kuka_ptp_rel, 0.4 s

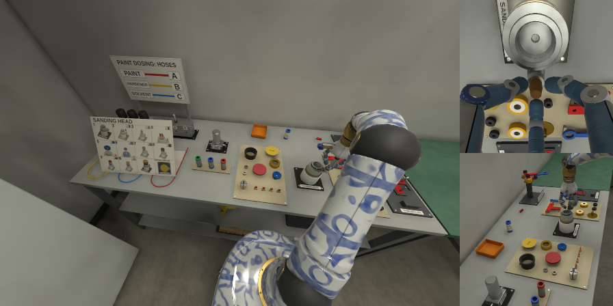R joints 24 36 -3 81 2 63 2, 537 -241 988, 1 -1 -100, 87 -50 1, 23, tips 0 -20 147, 17 10 146, -17 10 146. Torso joints 539. Base. Head 9 47. Camera 19 163 1563, 67 10 -73, 15 -99 0

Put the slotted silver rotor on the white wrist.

PTP_REL {A1 -4.04, A2 -7.37, A3 0.18, A4 4.65, A5 -0.60, A6 2.76, A7 4.28}
GRIP(24.4)
